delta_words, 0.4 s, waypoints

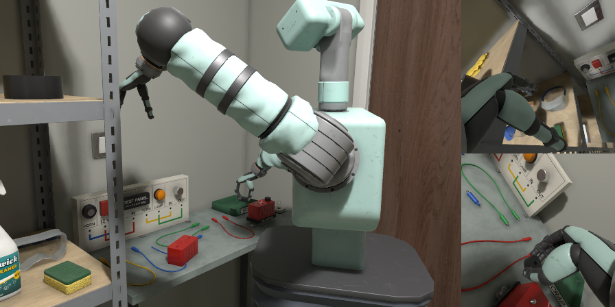R 61 445 1426, 1 100 0, -89 0 45, 18, tips 13 23 104, 18 54 105, 4 55 105. L -247 85 961, 0 100 0, 98 0 -22, 81, tips 13 10 103, 18 -89 104, 3 -90 105. Base. Camera 564, 0 18 98, 100 -2 0

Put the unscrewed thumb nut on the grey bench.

R left 75 down 53 near 36 cw 28 close 15t500511497i499493498m500497499 L left 1 B500500500
